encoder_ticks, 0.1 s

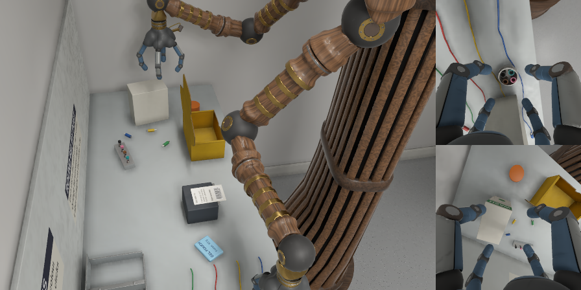R joints 53 36 -60 100 35 -116 -71, 657 -340 275, 0 0 -100, 0 100 0, 123, tips 0 -76 179, 67 0 179, 0 67 179, -67 0 179. L joints -13 39 116 110 -35 -90 -67, 240 612 86, 0 0 -100, -73 -68 0, 103, tips 0 62 179, 61 0 179, 0 -61 179, -61 0 179. Torso joints 581. Base. Camera 448 1104 1100, -3 -76 -65, -100 -1 5
2648,2462,1361,3191,2446,732,1239,123,0,-76,179,67,0,179,0,67,179,-67,0,179,1898,2497,3371,3303,1654,1020,1289,103,0,62,179,61,0,179,0,-61,179,-61,0,179,581,0,0,2048

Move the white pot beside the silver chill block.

2653,2468,1352,3191,2454,735,1245,105,0,-67,179,55,0,179,0,55,179,-55,0,179,1898,2498,3371,3304,1654,1020,1289,103,0,62,179,62,0,179,0,-62,179,-62,0,179,581,0,0,2048
